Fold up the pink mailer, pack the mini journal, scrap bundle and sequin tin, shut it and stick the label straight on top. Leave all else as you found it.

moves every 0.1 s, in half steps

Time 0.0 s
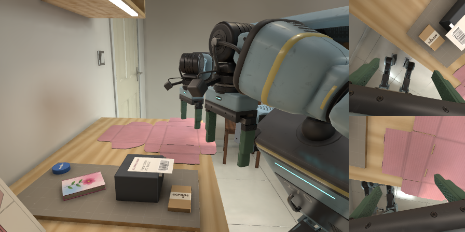C517 R516566438500600500465500594110e554531502 L527554351499600500464500593110e566526291

hold
R500496500 L500496500
R502484500e510478498 L502484500e488506502
R502470500e516458498 L502470500e484502504
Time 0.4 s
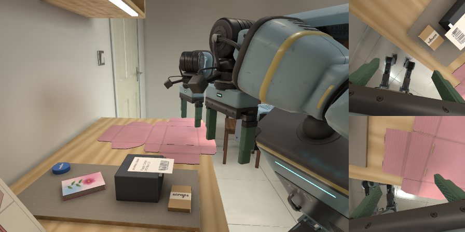C517 R516563439500600500465500594110e554530502 L527551351499600500464500593110e565527291

R502460500500500502500e516446498 L502460500e486490508
R502452500e516442496 L502452500e490480512
R500448502e514440494 L500448500e496474512
R500450500e512444494 L500452500e502464510
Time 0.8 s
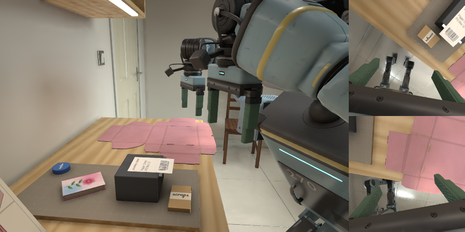C517 R516553439499600500465500594110e558517501 L528541351499600500464500593110e563523293

R500460500e508450496 L500460500e506462506
R500464500e508452498 L500462500e506462504
R498458500e508450496 L498458500500500502500e508458504
R498456500e508452496 L498458500e508456504
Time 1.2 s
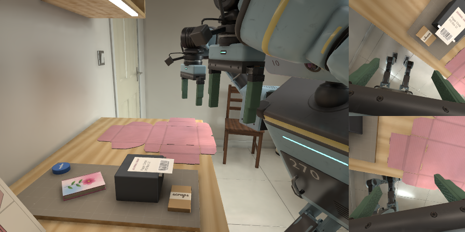C517 R516545439499600500464500593110e560506500 L527533351498600500464500593110e565514294

R500460500e506454496 L500460500e506460504
R500460500e506454496 L500460500e506460504
R500460500e506454496 L500460500e506460504
R500462498e504456496 L500462500e506460504
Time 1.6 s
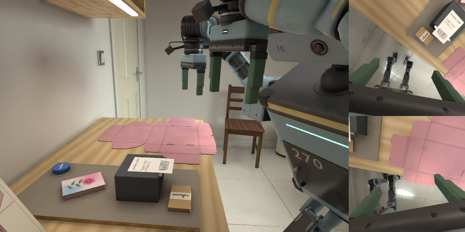C517 R516535439499600500464500593110e561496499 L527523351498600500464500593110e566505295

R498464500e504456496 L498464498e506462504
R498468500e504458498 L498470498500500498500e502468502
R498480500500500498500e500466500 L498482500e500476500
hold
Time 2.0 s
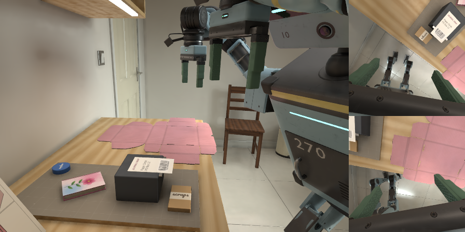C517 R516529439500600500465500593110e562488499 L527518351499600499464500593110e567498295

hold
R500500500
hold
hold
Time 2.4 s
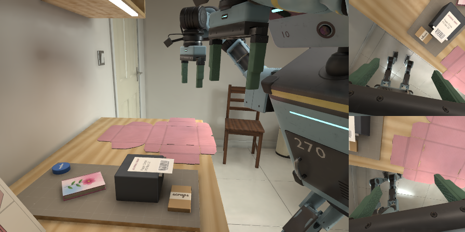C517 R516530438500600500464500593110e562488499 L527518351499600500464500593110e567498295

hold
B499497498
B496492495
B494488491
B492483488
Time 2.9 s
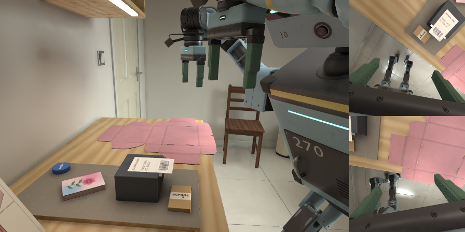C517 R516530441500600500465500594110e564487503 L527518354499600500465500594110e566498299

B490479486
B488475483
B486472481
B485469479
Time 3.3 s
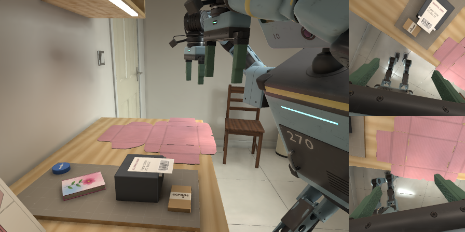C517 R520530457500600500470500595110e570488517 L526518369499600500469500595110e562498314

B483467477
L500500500 B482465475
B482463474
B482462474
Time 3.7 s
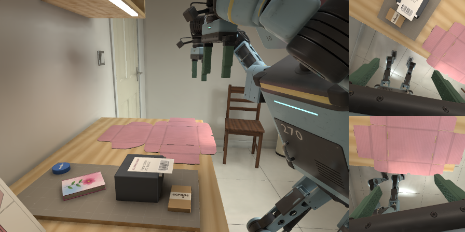C517 R528530484500600500477500597110e582488538 L528518396499600500477500597110e559498336

B481462474
B481463474
B482464475
B483466476
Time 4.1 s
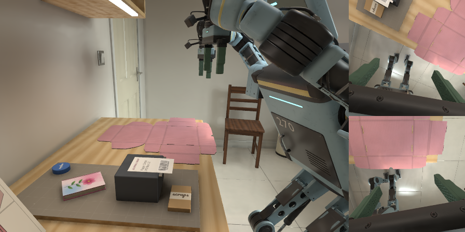C517 R537530507500600500484500599110e596488559 L530518419499600500484500599110e557498359

B484468478
B485470479
B487473482
B489477484
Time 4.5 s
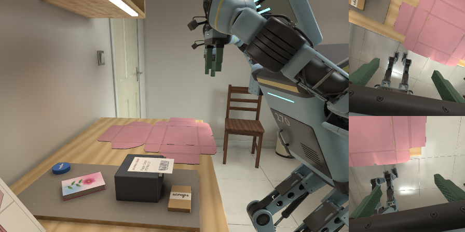C517 R548530530500600500491500600110e608488575 L535518443499600500491500600110e557498378

B491481487
B493485489
B495490493
B497494496
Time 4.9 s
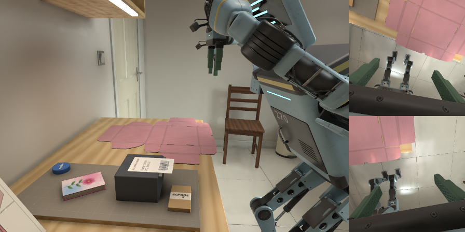C517 R553530540500600500494500600110e615488584 L537518453499600500494500600110e558498388

hold
hold
hold
hold
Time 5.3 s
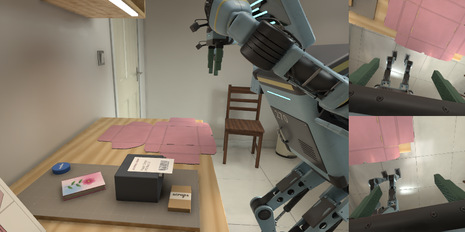C517 R553530541500600500495500600110e616488584 L537518454499600500494500600110e558498389

hold
hold
hold
R498500504498502502500
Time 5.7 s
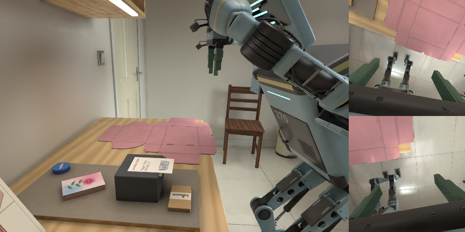C517 R553530541500600500495500600110e616488584 L537518454499600500494500600110e558498389

R496500512496504502500
R496500518492506504500
R494502522490508506500e514524518
R492504526488510508500e518530520
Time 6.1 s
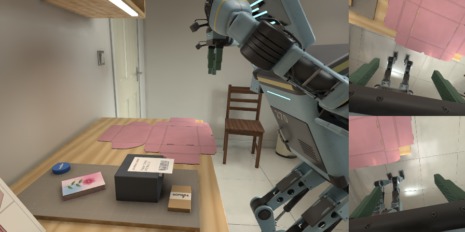C517 R552530544497600495499505600110e618491587 L537518454499600500494500600110e558498389

R489506530486510508500e517538526
R487510534482512508500e515546528
R483512536480512508500e513554530
R481518534478512510500e509564530
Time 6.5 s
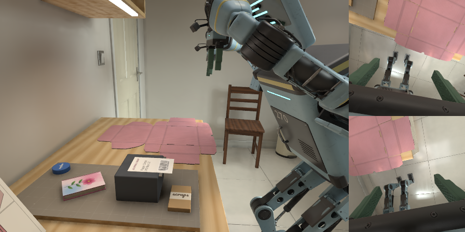C517 R549532552489598481508520598110e621501593 L537518454499600500494500600110e558498389

R477522532478512510500e505570530
R473526527476512508500e497576528
R470532521474510507500e492580524
R464538513474508507500e484584520
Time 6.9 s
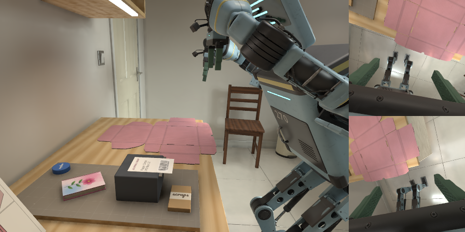C517 R544538557482592466513537592110e621518599 L537518454499600500494500600110e558498389

R458540503474504505500e472588515
R450542489474502505500e456586509
R444542475474500505500e448582499
R441540461476496504500e438578493
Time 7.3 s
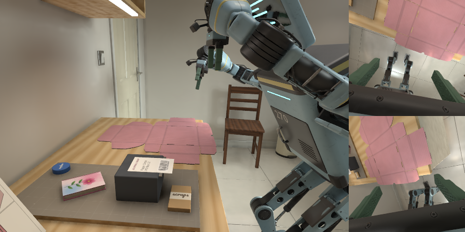C517 R532548554478582447513557581110e612536601 L537518454499600500494500600110e558498389

R437534445480492504500e424570483
R433528427484488504500e416560474
R434526413486486504500e413548466
R440524405492486500500e413536460
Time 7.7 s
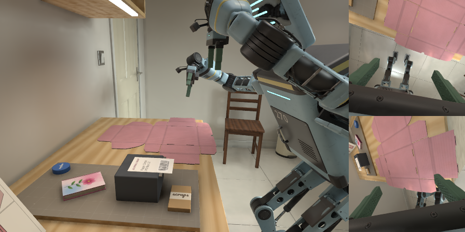C517 R520553540481575436505565575110e595550596 L537518454499600500494500600110e558498389

R452534413502488492500e419522458
R465544427512492486500e429506461
R475546440518494484500e439498463
R479544444522494486500e439486461
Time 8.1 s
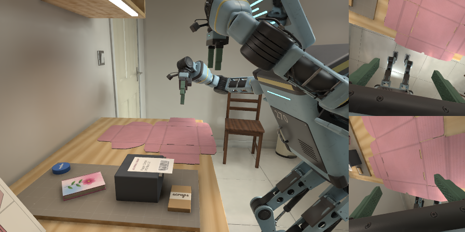C517 R511563522494581442505558581110e578552587 L537518454499600500494500600110e558498389

R481542448524494488500e441482459
R483536452526496491500e445476459
R485530458528496493500e451476459
R485524466530498495500e455472459
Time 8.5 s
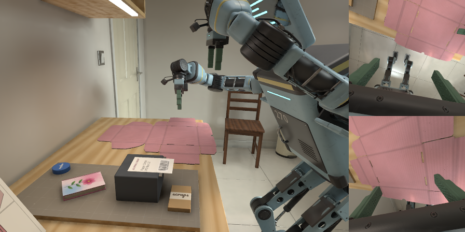C517 R507570513501590457506543590110e566547578 L537518454499600500494500600110e558498389

R487522472530498497500e461472461
R486518478528498499500e467468465
R486512482526500501500e471468467
R488508488526500503500e475472470
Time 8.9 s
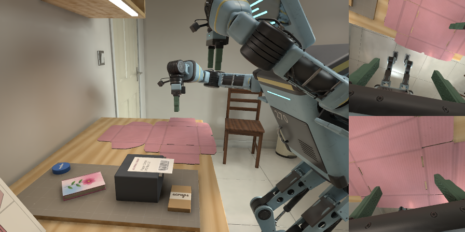C517 R504574508503598480506520598110e559541570 L537518454499600500494500600110e558498389

R490506492524500502500e479472472
R490504494520500502500e484472478
R490502498518502502500e484476476
R492500500516502502500e488482482
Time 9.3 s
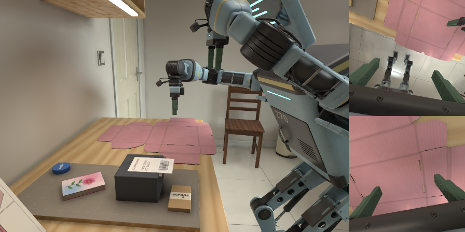C517 R502574507501600495506505600110e555535564 L537517454499600500494500600110e558498389

R494498500512500502500e490484484
R498502500508500502500
hold
R500504500
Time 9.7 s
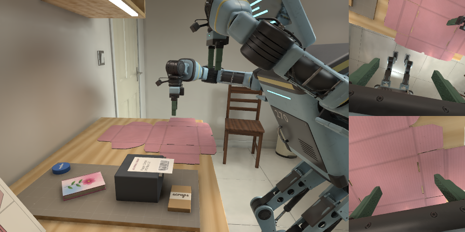C517 R501575507500600500506500600110e554533562 L537518454499600500494500600110e558498389

hold
hold
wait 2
R500512500500500498480 L502516504498516502500e502500498
R498528500 L506532508498530504500e502498494
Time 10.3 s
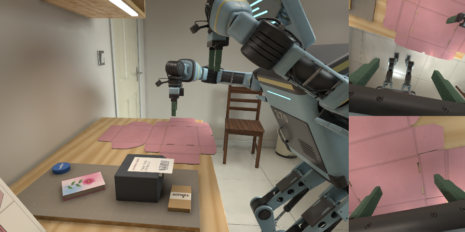C517 R501576507501600500506500600102e553534562 L538520455498600499502501600110e558498388

R500558498 L508538510496536504500e502498494
R500576498 L506536510496536504500e504494494
R502560500 L506540512498536504500e504494494
R500522502 L506538510498536504500e504492494
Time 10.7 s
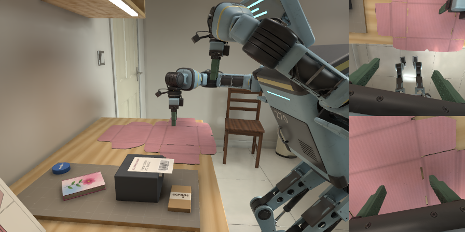C517 R501588507501600500506500600090e554540563 L539527457495600497525504597110e559497387

L508536508496536504500e498502498
L506538510496536504500e492514500
L506540512498536504500
L506538510498536504500
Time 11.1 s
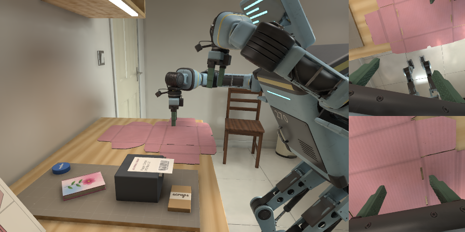C517 R501588507501600500506500600090e554540563 L540536459491600497550507586110e558499387

L506538510496536504500
L506538510496536504500
L506538510496538504500
L506538510498536504500
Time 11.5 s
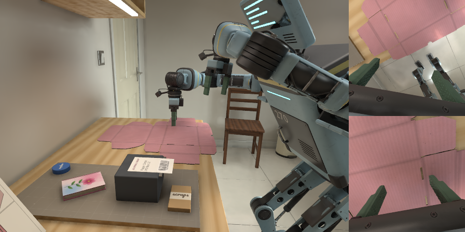C517 R501588507501600500506500600090e554540563 L542545461487599497574512566110e555504387

L506538512498536504500
L506538512496536506500e494514504
L506540512496536506500
L506542512496536506496
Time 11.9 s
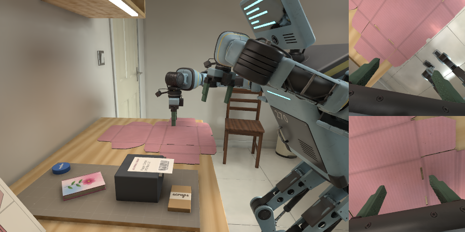C517 R501588507501600500506500600090e554540563 L543553464482598498589517543110e553508388

L504546512496536506500
L504550514496536506492
L504554516496534508500
L502560518496532512486
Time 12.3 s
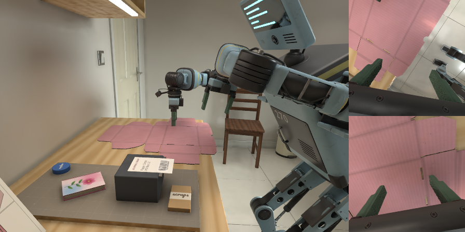C517 R501588507501600500506500600090e554540563 L544565467476597500596523518093e551514390

L500574522494530516500e494522522
L495586528494528520480
L493594530496524524500
L493592530496520524500
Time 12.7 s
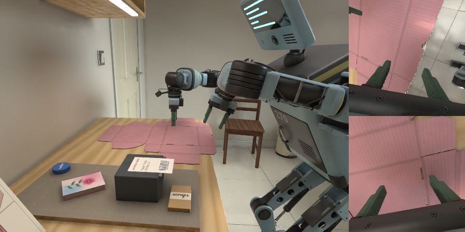C517 R501588507501600500506500600090e554540563 L543581472464593502593536500066e550520396

L496558518498512516500
hold
L500500500
hold
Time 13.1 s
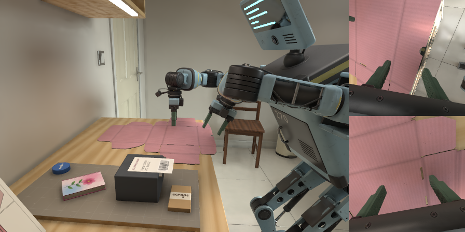C517 R501588507501600500506500600090e554540563 L543588474458591503590542494066e549523399

R500506500 L500500500
R500530502 L502504498
R500552504e502516502 L502508496
R500552502 L502510498
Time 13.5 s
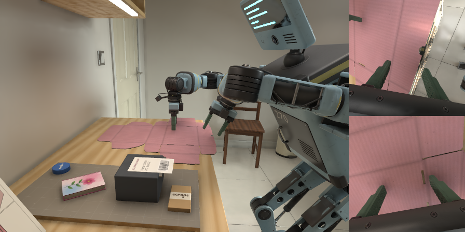C517 R501595507501600500506500600090e554542563 L543589474458591503591542494066e549524399

R498538502 L504508498
R500520500 L506508498
R500520500 L502508498
hold
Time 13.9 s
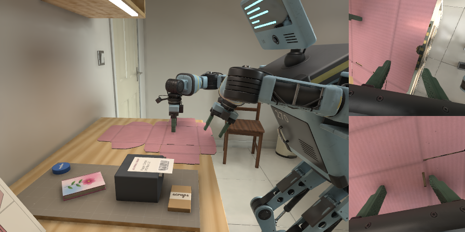C517 R501596507500600501506499600090e554543563 L545591473458591503590542494066e549525399

hold
L498502500
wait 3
L496500500
L494500500
hold
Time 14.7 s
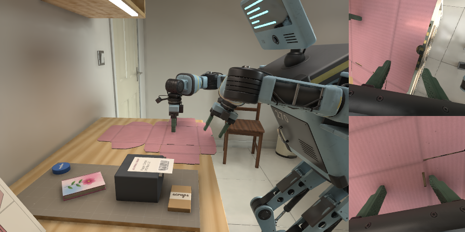C517 R501596507500600501506499600090e554543563 L544591473458591503590542494066e549525399

hold
L498502500
hold
L492510502
L480524502
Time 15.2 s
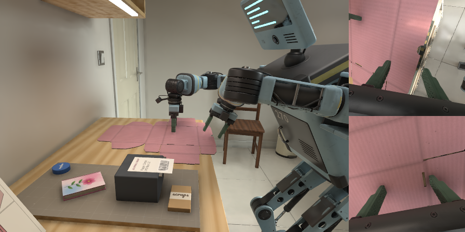C517 R501596507500600501506499600090e554543563 L543592473458591503590542494066e549525399

L472536503
L470538503
L476516502
L484482502
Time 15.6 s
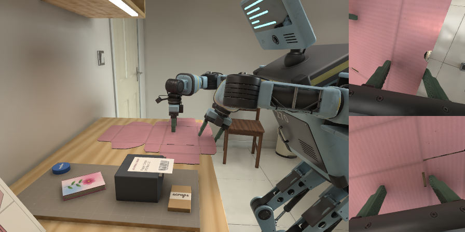C517 R501596507500600501506499600090e554543563 L538597474458591503591542494066e548529399

L486458502e502468496
L478448502500500500500
L466446503500500498493
L454446505500500494500
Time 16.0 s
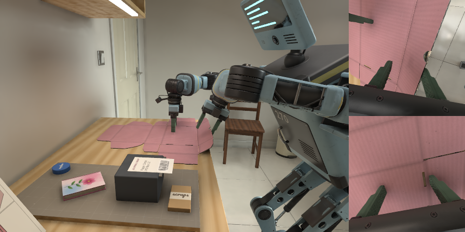C517 R501596507500600501507499600090e554543563 L535588473459591502591541493060e549524397

L442456505500498490500
L430470507500498486500
L422492506500500482500
L422512504500500480500
